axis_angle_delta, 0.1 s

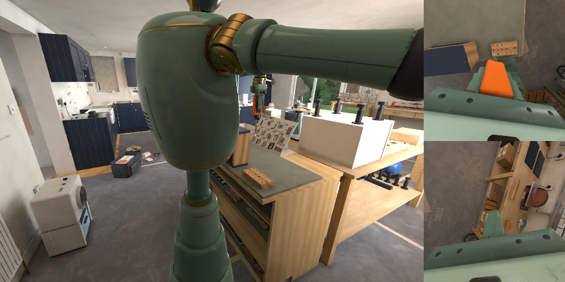R 491 -640 1328, 35 -50 -79, 47 -64 61, 0. L 429 152 1292, 1 -1 -100, -36 -93 0, 42. Base. Camera -235 -637 1431, 41 85 -32, 90 -43 -1

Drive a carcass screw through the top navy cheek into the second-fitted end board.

right position: 0.0 0.0 0.0; rotation: -0.97 -0.14 -0.20 0.1
left position: -0.2 4.1 3.6; rotation: 0.64 0.70 0.30 0.3; gripper: 3.2
